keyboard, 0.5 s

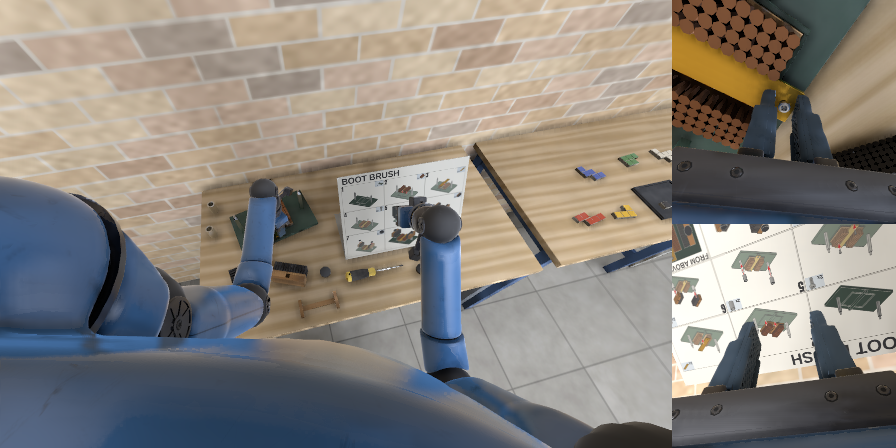R 192 621 408, -4 77 64, -100 0 -5, 48. L -202 830 465, 0 100 0, 73 0 -68, 18. Base. Head 17 59. Camera 875, 0 86 51, 100 0 0

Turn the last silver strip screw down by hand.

L> q26 x18
